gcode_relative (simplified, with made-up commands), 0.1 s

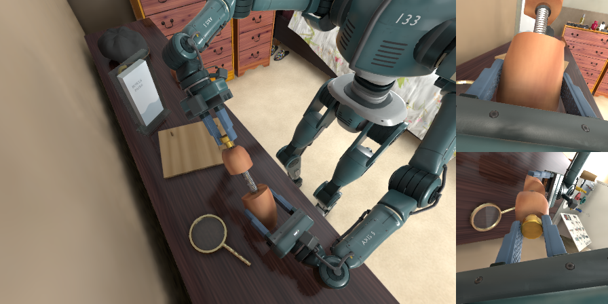R 597 5 1117, -5 71 -70, -57 55 60, 28. L 587 139 977, 15 -99 5, -99 -15 -7, 75. Camera 762 301 1520, -29 -51 -81, -83 55 -5

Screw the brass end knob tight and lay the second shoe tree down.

T1 G91 G1 X0.0 Y0.0 Z0.0 A0.0 B0.0 C0.0 S19.6
T2 G91 G1 X0.0 Y0.0 Z0.0 A0.0 B0.0 C0.0 S63.0
